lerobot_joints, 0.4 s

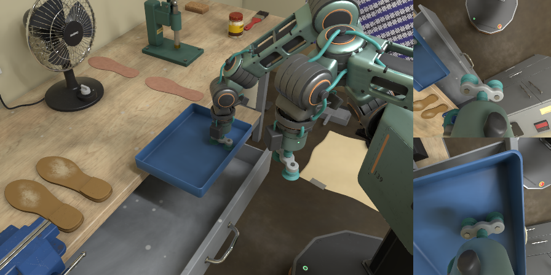R joints 151 -3 -18 115 -14 -36 -51, 481 -323 839, 0 0 -100, -70 71 0, 0. L joints 157 -5 53 77 71 -74 -18, 457 14 1086, 0 0 -100, 0 100 0, 40. Torso joints 475. Camera 724 447 1599, -18 -72 -67, -97 25 0
{"right_j1.pos": 150.8, "right_j2.pos": -3.2, "right_j3.pos": -18.4, "right_j4.pos": 115.4, "right_j5.pos": -14.3, "right_j6.pos": -36.2, "right_j7.pos": -50.8, "right_grip.pos": 0, "left_j1.pos": 156.8, "left_j2.pos": -5.0, "left_j3.pos": 53.1, "left_j4.pos": 77.5, "left_j5.pos": 70.7, "left_j6.pos": -73.6, "left_j7.pos": -18.3, "left_grip.pos": 100, "t1.pos": 475.2}

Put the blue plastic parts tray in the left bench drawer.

{"right_j1.pos": 140.4, "right_j2.pos": -2.6, "right_j3.pos": -15.9, "right_j4.pos": 118.5, "right_j5.pos": -13.3, "right_j6.pos": -22.8, "right_j7.pos": -50.3, "right_grip.pos": 0, "left_j1.pos": 156.8, "left_j2.pos": -4.8, "left_j3.pos": 53.3, "left_j4.pos": 77.7, "left_j5.pos": 70.7, "left_j6.pos": -73.4, "left_j7.pos": -18.2, "left_grip.pos": 100, "t1.pos": 475.3}
